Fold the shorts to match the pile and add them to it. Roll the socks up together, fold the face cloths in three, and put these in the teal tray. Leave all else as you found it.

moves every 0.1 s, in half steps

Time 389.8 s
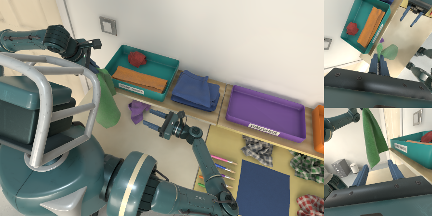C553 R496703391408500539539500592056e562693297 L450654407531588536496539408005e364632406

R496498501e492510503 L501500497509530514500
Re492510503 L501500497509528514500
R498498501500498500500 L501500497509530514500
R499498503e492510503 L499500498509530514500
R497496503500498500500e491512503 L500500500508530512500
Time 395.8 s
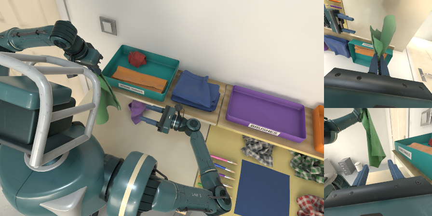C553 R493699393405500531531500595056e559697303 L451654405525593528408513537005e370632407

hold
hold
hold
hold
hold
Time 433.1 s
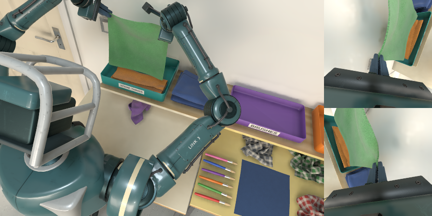C553 R513629440497571571524432569004e552627347 L458627458546571554476568431003e372627406

R516508547 L516508549504500499500
R515518546 L516518547e521502506
R515528539498502501500 L514526542500500500500
R511534534496500501500 L512532536498500501500
R510534530496500501500 L510536530496500501500
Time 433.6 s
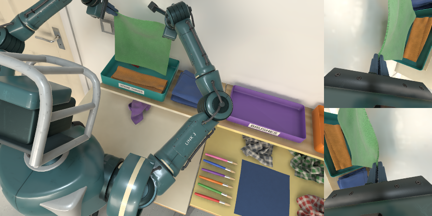C553 R517635450496572570524433570004e548630352 L462633469545571553476567430003e378629408

R509532527 L509532527496500499500
R507526521498500501500 L507524521
R505518515498500501500 L505518515498500501500
R503510508 L503510508
hold
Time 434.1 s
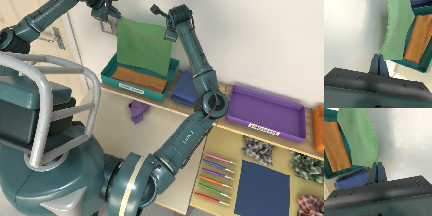C553 R519641455496573568524434571004e546633355 L464639473545573551475566429003e382631409

L500500500
hold
hold
hold
hold
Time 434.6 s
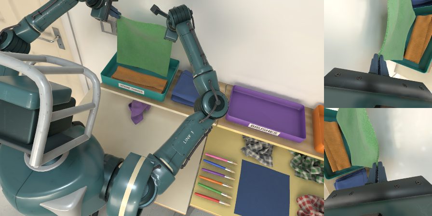C553 R519641455496573568524434571004e546633354 L464639473545573551475566429003e382632409

hold
hold
hold
hold
hold
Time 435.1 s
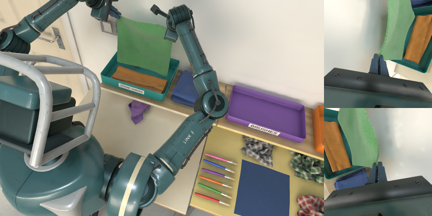C553 R519640455496573569524434571004e546633354 L464639473545573551475566429003e382632409

hold
hold
R503506501 L503506501
R505514503 L505512503
R507522502 L507520502
R506526498498500501500 L507524496498500501500
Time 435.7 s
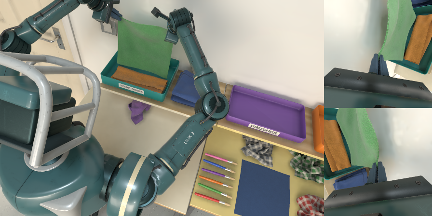C553 R520644455496573568524434571004e547634354 L465642474545573551475566429003e382633410

R501522485494500502500 L498522482494500502500
R495516472492500503500e515500487 L493514471491500503500
R490510463491500503500e514494485 L488510464489500504500
R487508462489500504500 L487508462491500503500
R487508462489500504500 L487508462491500503500
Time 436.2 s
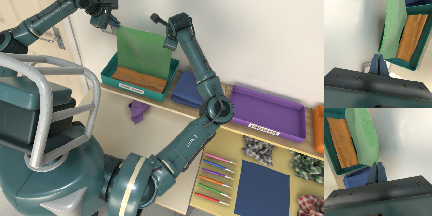C553 R518648447494578562526441576004e550635351 L462645465543578546474559424003e378634409

R486508463491500503500 L488508464489500504500
R488510464491500503500 L488510464489500504500e484496497
R488514464489500504500 L488512464491500503500e484494497
R488516464489500504500 L488514464491500505500
R489518466491500503500 L489516466489500504500
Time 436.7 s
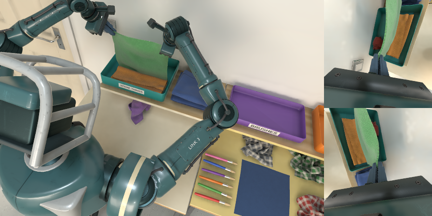C553 R514651437492583555528449581004e553635348 L459648456540583539472552419003e374634409

R490520470491500503500 L489520468489500504500
R491524472489500504500 L491526472489500504500
R492528475489500504500 L492530475489500504500
R493532479489500504500 L493532479489500504500
R494534481489500504500 L494534483489500504500
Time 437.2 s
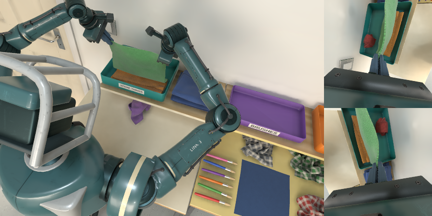C553 R512658430489588547530458586004e555638347 L457655449538587530471542414003e371636409

R494536483489500504500 L495534485491500503500
R495532485491500503500 L495532485491502503500
R496530487492500503500 L495530485491502503500
R496524489494500502500 L496522489492500503500
R497518492494500502500 L497516492494500502500
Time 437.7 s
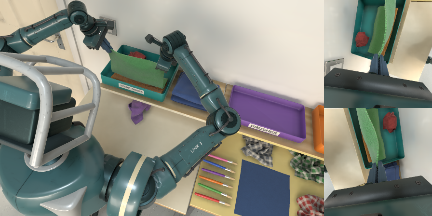C553 R511665427487590541531464588004e556642346 L456663445536590524470535411003e370640409

R498508494 L499510496496500501500
Re501496497 L499504498
R500500500
hold
hold
L500500500
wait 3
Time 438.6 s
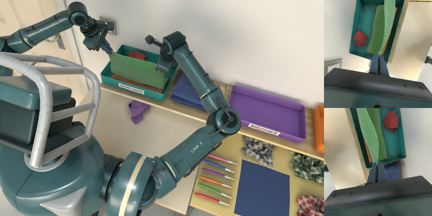C553 R510666426486591540531466589004e557642346 L455664445535591523469534411003e370640409

R502502506 L502504506
R504506511 L504506511
R506512517 L506510519
R508514523 L508512525
R509516527 L509516527
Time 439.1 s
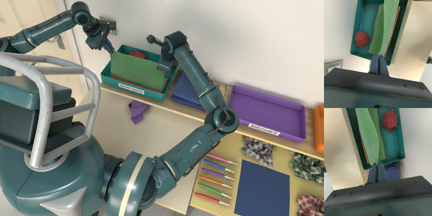C553 R512669430486591540531466589004e555642347 L457666449535591522469534411003e372641410

R509516528 L509518528502500499500
R509518528502500499500 L510520530
R509520528 L510518530502498499500e509502501
R509520528504500499500 L509518528
R509520527 L509518528504500499500
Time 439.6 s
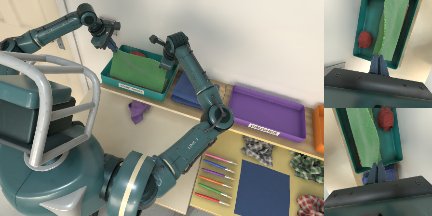C553 R514674438487590541530464588004e553645350 L460671457536590524470535411003e376643411

R511520528 L510520530
R509520528502500499500 L510520530502500499500
R509520528504500499500 L509520528502500499500
R509520527504500499500 L509520528504500499500
R509518527 L509518528
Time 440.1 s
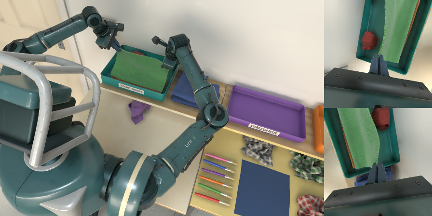C553 R517679445487589543530462588004e550647354 L462676465537589526470538413003e380645412

R509518528504500499500 L509520528502500499500
R511520528 L510520530502498499500
R509520527 L512520530504500499500
R509520527504500499500 L509520528
R508522525 L506522525502500499500
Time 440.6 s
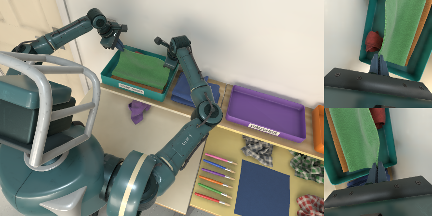C553 R520684453488588545529460587004e547650357 L465682472537589528470540413003e386648412

R506526519 L507524521
R504526513 L505524515
R503520509 L503520509
R502514506 L502516506
R501508502
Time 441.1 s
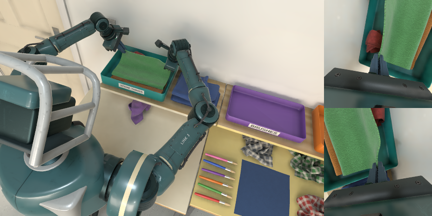C553 R520690455488588546530459586004e545652359 L466687476537588528470540413003e389650412

hold
R500500500 L500500500
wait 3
R499504496 L498504494
R497508492 L497510491
R496514489e511504490 L495516485
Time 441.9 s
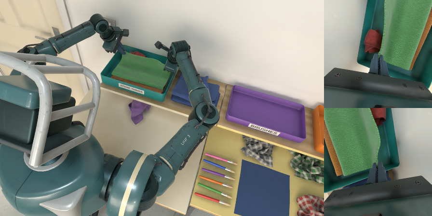C553 R520691454488588546530459586004e545653358 L466689474537588528470540413003e388651412

R495516485e515500489 L492520482
R493518479 L492522475e472508499
R492516477 L491522472e470504497
R492514475498500501500 L490516470
R491516473 L487522468498500501500
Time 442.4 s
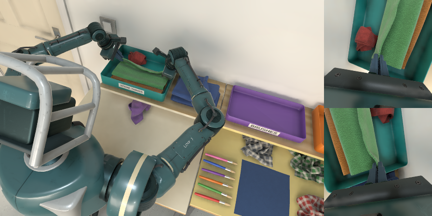C553 R518695448488588545530460587004e550654354 L463694467537588529470541414003e380654412

R491514473 L490520470
R491512473498500501500 L490518470496500501500
R491514473 L489518468
R491514473498500501500 L489518468
R492514475498500501500 L491516472498500501500
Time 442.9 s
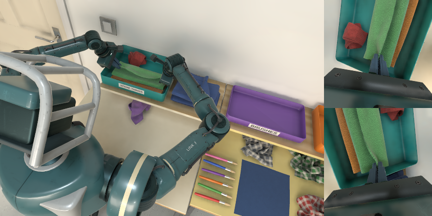C553 R516699441488589544530461587004e553656350 L460699459537589527470539413003e373656411

R493512479496500501500 L492516475496500501500
R494510483 L493514479
R496508487 L495510485
L497504492498500501500
hold
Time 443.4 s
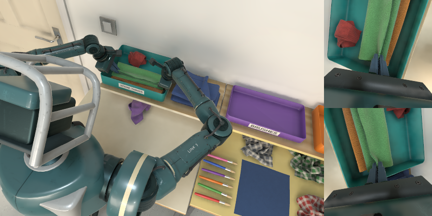C553 R514701438488589543530462588004e555657348 L459701455536590526470537412003e370658410

L500500500
R500500500
R500502500500500500505 L500500500500500500510
R500502500498500501500 L499500498500500500506
R499502498496500501509 L499500498496500501507
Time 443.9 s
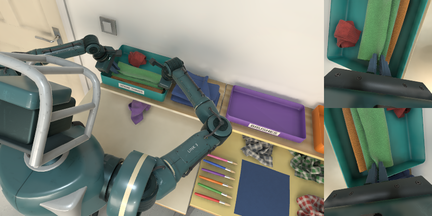C553 R515701438487590542530463588011e555657348 L459701454536590525470537412007e371658410

R499500496494500502500 L499500496492500503500
R498500494491500503503 L501498496492500503510
R497498491489500504500 L498498494491500503500
R496498487489500504500 L497498492487500504500
R494496483487500504500 L497496491487500504500
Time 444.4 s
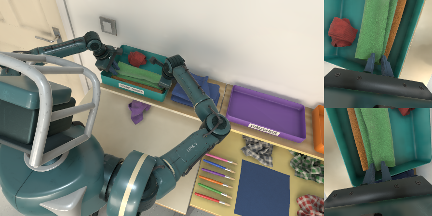C553 R514701435484593534531472591018e554657349 L458701453533593517469527409019e373657411

R494492483487500504500 L498492488487502504500
R493484485491500503500 L497486491491500503500
R494476487494500502500 L497476492494500502500e503482501
R497456492 L499456496e498472501
R501438497502500499504 L499438498502500499503
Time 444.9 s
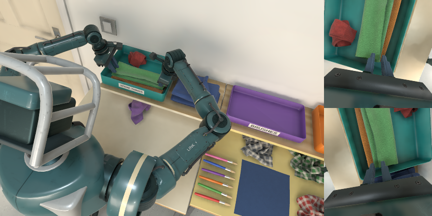C553 R513693432482594528532478592018e554654350 L458694451531594511468521408019e374653411

R499430498506500498500 L499430496506500498500
R496430493508500497500 L497430492509500497500
R496440489509500497500 L496440489509500497500
R496452489509500497500e509474489 L496452489508500497500
R498474494 L498472494
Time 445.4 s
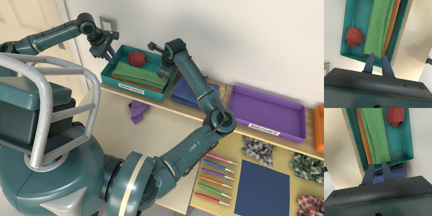C553 R512678430485592535531470590022e555647348 L457678449534592518469529409022e372647410

R500490500 L500492500502500499500
L501502502
R500500500
R499500496 L499500496
R496502480501504502500 L495500485499500496500
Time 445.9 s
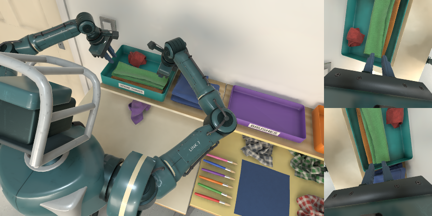C553 R512677430485592535532471590022e555646348 L457678449534592518469529409022e372646410

R492504463501508504503 L489502474496500493504
R489506442499512504500 L484504459494502489500
R484508427500516506500 L482504445494502487506
R482512413501520508500 L477504436491502484500
R481518409501524508503 L476504432490502482503
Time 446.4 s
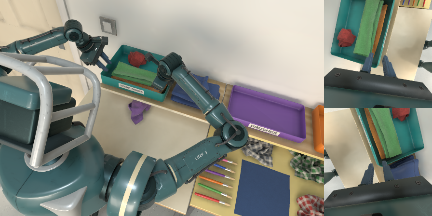C553 R508680412486591539546472584028e563648338 L452679436545589512471527408031e360650407

R480532420499526509500e525508456 L475506430490502482500e434516471
R481546437499528511500 L475508430489502480503
R483558455500528513500 L476514439487502481500
R486564469500528513500 L481518449489502480500
R487570479499530511500 L486518465489502478500
